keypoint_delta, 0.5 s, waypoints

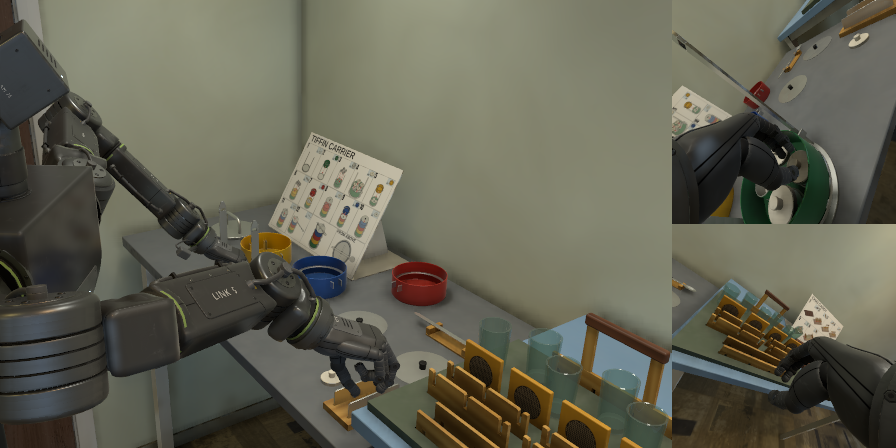R 48 539 777, 20 98 4, 96 -21 20, 19, tips 13 24 105, 20 55 106, 6 55 106, -8 33 56, -18 33 50. L -213 752 1448, 9 100 4, -99 9 -11, 17, tips 12 -25 104, 20 -54 106, 5 -55 106, -8 -33 54, -18 -33 50. Base. Camera 820, 1 38 93, 100 -2 0

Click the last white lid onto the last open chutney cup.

R500500499503499501495501500t500500500i500500500r500500500l500500500 L437474452504500500495501499t500500500i500500500m500500500r500500501l500500500 B500500500
